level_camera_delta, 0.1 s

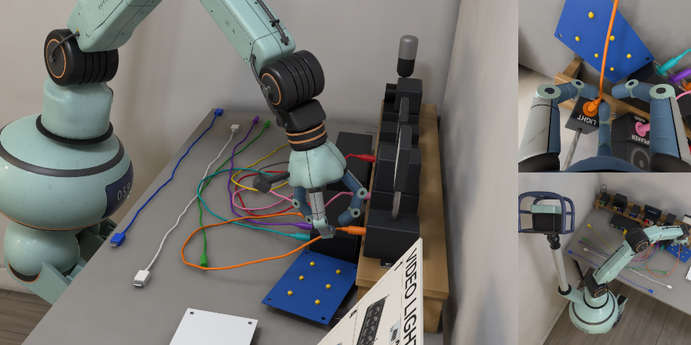R 136 542 885, 31 94 -11, 25 3 97, 23, tips 0 -19 133, 17 10 133, -17 10 132. Base. Camera 652, 1 45 89, 100 -3 0

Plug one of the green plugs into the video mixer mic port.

R492484502500501500499t500500500i499499500m500500500 B500500500
